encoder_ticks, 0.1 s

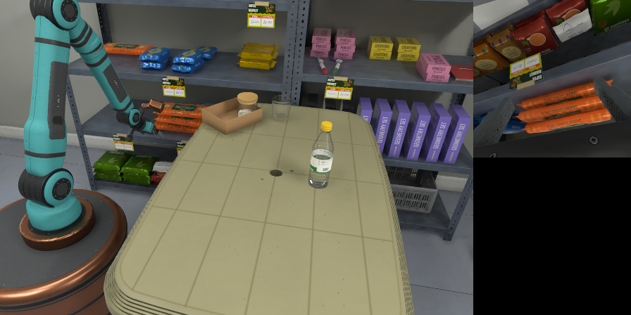R joints -33 17 140 2 -19 -2, 584 342 539, 56 36 -74, -54 84 -1, 109. Camera 54 -1248 1405, 46 71 -53, 84 -54 0
1668,2242,3641,2072,1829,2026,109

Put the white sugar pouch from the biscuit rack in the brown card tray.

1631,2345,3641,2069,1724,2044,109
